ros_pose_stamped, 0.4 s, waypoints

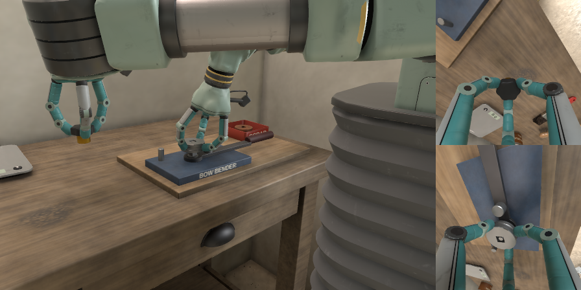R 518 70 76, 27 6 -96, -65 75 -14, 45, tips 0 -35 146, 14 10 141, -33 20 147. L 585 316 148, 0 0 -100, -93 36 0, 32, tips 0 23 145, 20 -12 145, -21 -13 146. Base. Camera -10 635 331, 61 -73 -32, -76 -65 3
right_pose: {position: {x: 0.5181, y: 0.0695, z: 0.0758}, orientation: {x: -0.352, y: 0.925, z: -0.020, w: 0.140}}
right_gripper: {position: 0.0451}
right_thumb: {thumb_x: 0.0000, thumb_y: -0.0355, thumb_z: 0.1460}
right_index: {index_x: 0.0140, index_y: 0.0100, index_z: 0.1409}
right_middle: {middle_x: -0.0332, middle_y: 0.0202, middle_z: 0.1469}
left_pose: {position: {x: 0.5850, y: 0.3163, z: 0.1477}, orientation: {x: 0.564, y: -0.826, z: -0.002, w: 0.000}}
left_gripper: {position: 0.0315}
left_thumb: {thumb_x: 0.0000, thumb_y: 0.0234, thumb_z: 0.1449}
left_index: {index_x: 0.0202, index_y: -0.0119, index_z: 0.1453}
left_middle: {middle_x: -0.0210, middle_y: -0.0125, middle_z: 0.1456}
base: {forward: 0.0000, left: 0.0000, turn_left: 0.000}

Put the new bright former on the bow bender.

right_pose: {position: {x: 0.5173, y: 0.0688, z: 0.0713}, orientation: {x: -0.358, y: 0.923, z: -0.019, w: 0.141}}
right_gripper: {position: 0.0301}
right_thumb: {thumb_x: 0.0000, thumb_y: 0.0012, thumb_z: 0.1281}
right_index: {index_x: -0.0049, index_y: -0.0020, index_z: 0.1279}
right_middle: {middle_x: 0.0059, middle_y: -0.0167, middle_z: 0.1169}
left_pose: {position: {x: 0.5848, y: 0.3161, z: 0.1479}, orientation: {x: 0.564, y: -0.826, z: -0.002, w: 0.000}}
left_gripper: {position: 0.0169}
left_thumb: {thumb_x: -0.0020, thumb_y: -0.0056, thumb_z: 0.1289}
left_index: {index_x: -0.0148, index_y: 0.0062, index_z: 0.1203}
left_middle: {middle_x: 0.0180, middle_y: 0.0115, middle_z: 0.1115}
base: {forward: -0.0002, left: 0.0000, turn_left: 0.000}
